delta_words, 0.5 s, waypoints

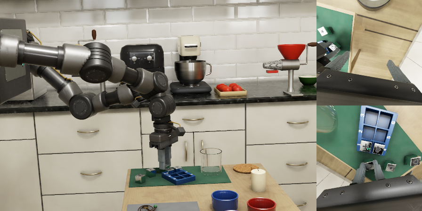R 6 468 1390, 1 100 0, -57 0 -82, 24. L -14 401 1526, 0 100 0, -2 0 100, 110. Camera 496, -1 18 98, 100 4 0

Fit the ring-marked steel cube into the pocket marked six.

R right 4 up 39 near 10 cw 2 close 24 L right 0
